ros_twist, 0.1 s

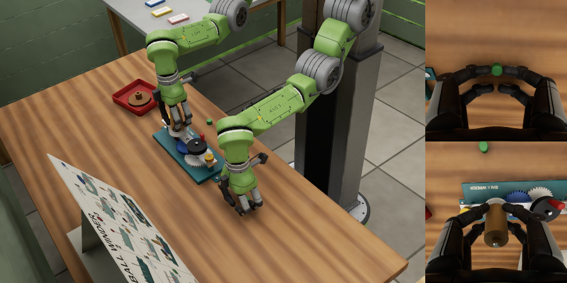R 481 -46 937, 0 0 -100, 0 100 0, 20, tips 19 -18 146, 18 18 146, -18 19 146, -18 -19 146. L 483 265 849, 0 0 -100, -1 100 0, 15, tips 18 16 130, 18 -15 130, -18 -11 130, -18 11 130. Base. Camera 903 921 1780, -36 -65 -67, -83 56 -10

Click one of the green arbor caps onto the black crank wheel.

right_twist: {linear: {x: 0.000, y: 0.001, z: 0.089}, angular: {x: 0.00, y: 0.00, z: 0.00}}
right_gripper: {position: 0.039}
right_thumb: {thumb_x: -0.005, thumb_y: -0.024, thumb_z: 0.000}
right_index: {index_x: 0.000, index_y: 0.028, index_z: 0.000}
right_middle: {middle_x: 0.000, middle_y: 0.019, middle_z: 0.000}
right_ring: {ring_x: 0.000, ring_y: -0.024, ring_z: 0.000}
left_twist: {linear: {x: 0.000, y: 0.000, z: 0.000}, angular: {x: 0.00, y: 0.00, z: 0.00}}
left_gripper: {position: 0.000}
left_thumb: {thumb_x: 0.000, thumb_y: -0.015, thumb_z: -0.013}
left_index: {index_x: 0.000, index_y: 0.016, index_z: -0.012}
left_middle: {middle_x: 0.000, middle_y: 0.017, middle_z: -0.014}
left_ring: {ring_x: 0.000, ring_y: -0.017, ring_z: -0.014}
cmd_vel: {linear: {x: 0.000, y: 0.000}, angular: {z: 0.00}}
